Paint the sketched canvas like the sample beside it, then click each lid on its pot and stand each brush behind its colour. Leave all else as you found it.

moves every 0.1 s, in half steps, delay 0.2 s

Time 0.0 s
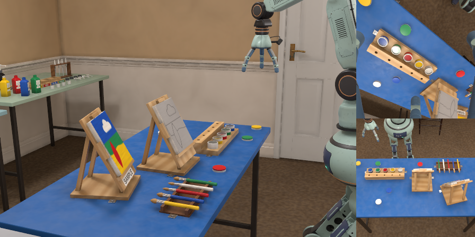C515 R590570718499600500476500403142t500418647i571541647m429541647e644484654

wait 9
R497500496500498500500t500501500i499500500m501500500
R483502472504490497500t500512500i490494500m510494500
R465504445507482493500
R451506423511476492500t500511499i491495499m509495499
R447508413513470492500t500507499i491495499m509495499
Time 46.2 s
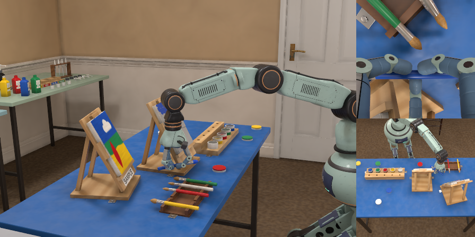C515 R494642600500600500400500507012t500486631i511505631m486508632e577566622

Ri496498497m508496495
R500500500500498500500
R502500494500488500500
R504502488500478500500i495500498
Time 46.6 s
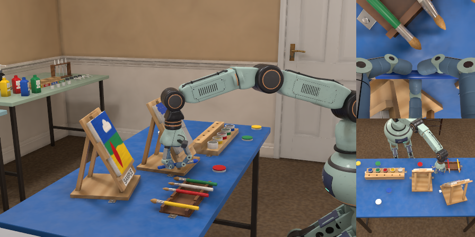C515 R494642600500600500400500507012t500486631i511505630m486508632e577566622

R505502482500472500500
R507500478498468500500
R507498478498468500500t500503498i496501498
R505498478498466500500m507495495
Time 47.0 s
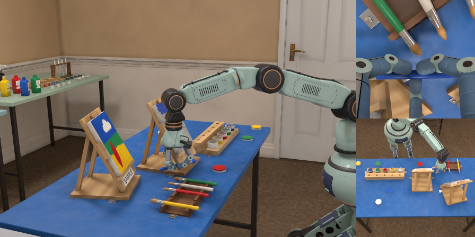C515 R494642597500600500400500491012t500486631i511504630m486508632e577566620

R505500478498466500500
R505500478498468500500
R503498478498468500500t500502499i496502499
R503496478498466502500
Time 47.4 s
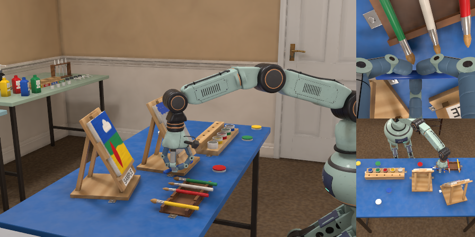C515 R496642592500600498406499466011t500486631i511504630m486508632e578565619

R503498478498466502500
R505496478498468502500
R505498478500468502500
R503496476500466502500
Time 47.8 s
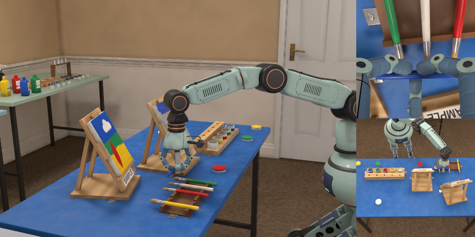C515 R496641588499600497417497444012t500486631i511504630m486508632e578565617

R503496476498466502500
R503496476498468502500
R503498478498468502500
R503498478498466502500
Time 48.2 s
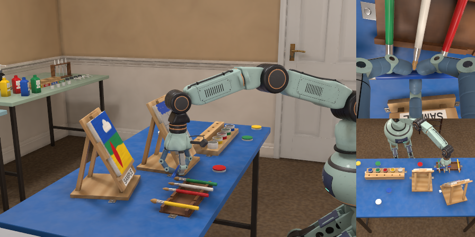C515 R497640582498600496434496425012t500486631i511504630m486508632e579565614

R503498478498466504500
R503498478498468504500
R503498476500468504500
R503498476500466504500
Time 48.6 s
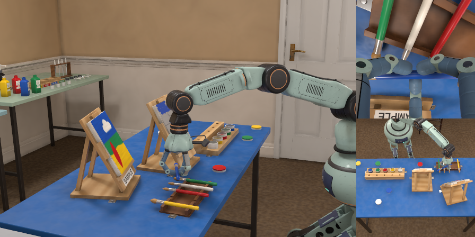C515 R498640578497600494455493411012t500486631i511504630m486508632e580565613

R503500478498466502500
R503500478498466502500i495503499m507494495
R503502476500468504500
R505502476500468504500
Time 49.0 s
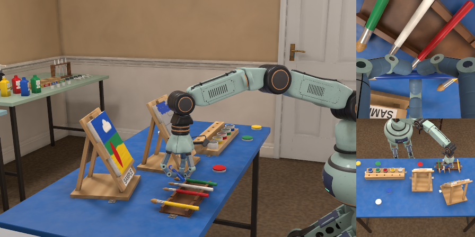C515 R499640572496600492482492402012t500486631i511504630m486508632e580565610

R505502478500466504500i496499498m508496495
R505502478498466504500
R505504478498468502500
R505504476500468502500
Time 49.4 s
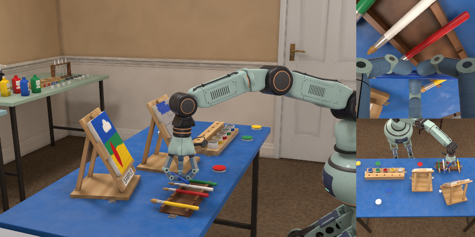C515 R500640567495600492504492400011t500486631i510504630m486508633e581565608

R505506476500466504500
R505508478500466504500
R507510480500466504500
R507510478500466502500
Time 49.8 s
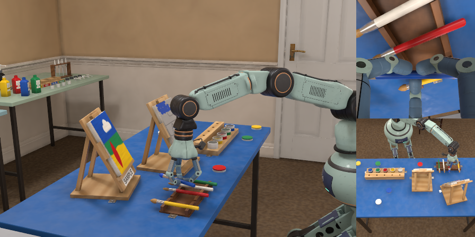C515 R501641562495599490531492405011t500486631i510504630m486508633e581567606

R507510478500468502500
R507514478500468502500
R507512482500472502500
R506510486500478502500
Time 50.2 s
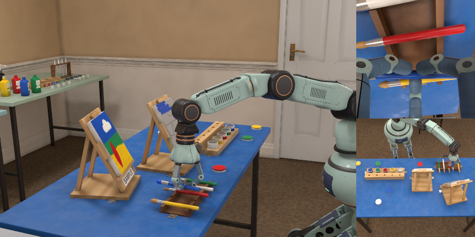C515 R502644558496599489551493415011t500486631i510504630m486508633e582569604

hold
R500502498
R500500500
R500500500500500500500
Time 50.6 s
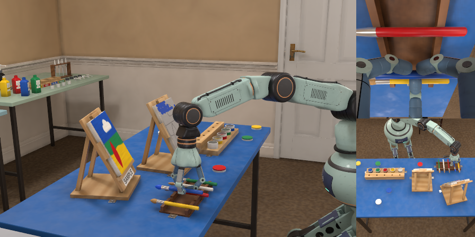C515 R503645555496599489562494422011t500486631i510504630m486508633e582570602

R500502500i496501498
R498514500
R498524498502502500500
R498526498
R498522500502502498500
R498516500
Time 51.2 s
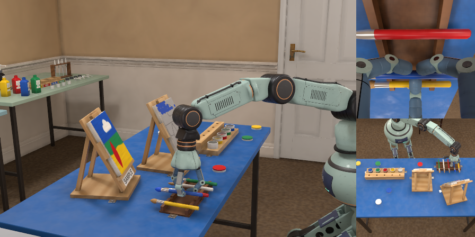C515 R503648555496599489562494422011t500486631i510504630m486508633e581572602

R500514500500500500500i497500499m506496497
R500508500t500501500i499500500m502499499
Rt500499500i501501500m499501500
Rt500496500i503502500m498502499
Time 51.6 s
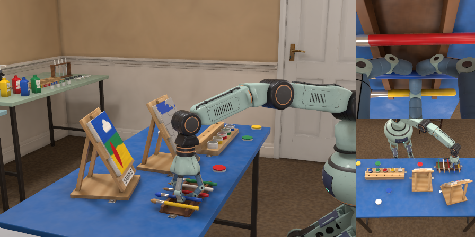C515 R503652555497599490561494421011t500486631i510504630m486508633e581576601

R500504500t500494500i505503500m496502499
Rt500492501i509506502m496503499
Rt500495501i511508504
Ri510508504m499501500
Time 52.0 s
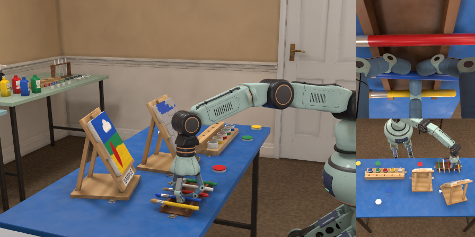C515 R503652555497599490561494421016t500483631i511504629m483510633e581576601

Ri509507504
Ri508506504
Rt500500501i507506505
hold
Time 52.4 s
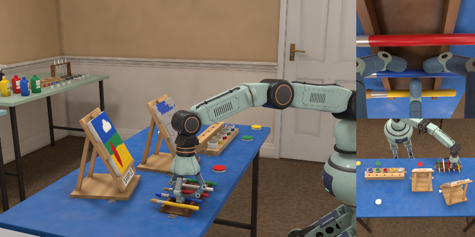C515 R503652555497599490561494421028t500478632i518510630m480512632e581576601

hold
R502488498i507505505
R504470498
R508454496i503502503
R512446496i496497499
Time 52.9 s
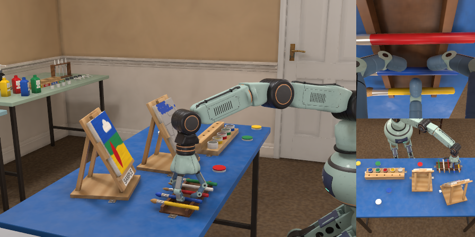C515 R503649555497599490561494421033t500478633i524515635m481511632e581574601

R514446494i494496497
R514456496
R508474498i497498498
hold
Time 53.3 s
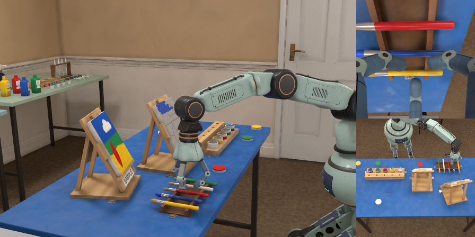C515 R505639554496599490561494421030t500478633i521513634m481511632e583568602

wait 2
Rm500500501
Rt500493506i506503506m494503507
Rt500478513i522512515m478512515
Rt500455515i537521515m463521515
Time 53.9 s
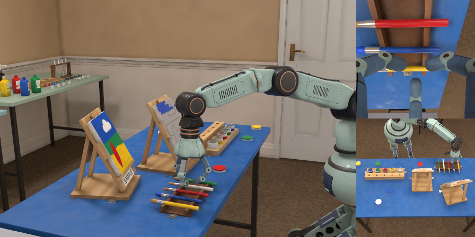C515 R506637554497599490561494421029t500478633i519511633m480512633e584565602

Rt500451508i544525507m457525507
Rt500463501m468518500
Rt500480497i519511497m482511497
hold
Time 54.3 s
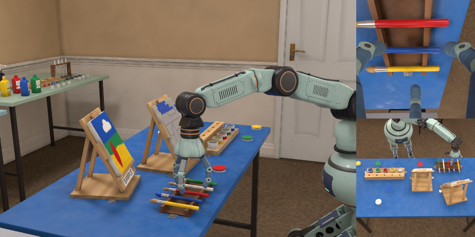C515 R506637554497599490561494421107t500438649i552530649m447530650e584565602

hold
hold
R500498500508498508500t500506500i494497500m505497500
R502496498518496513500t500514500i489494500m510494500
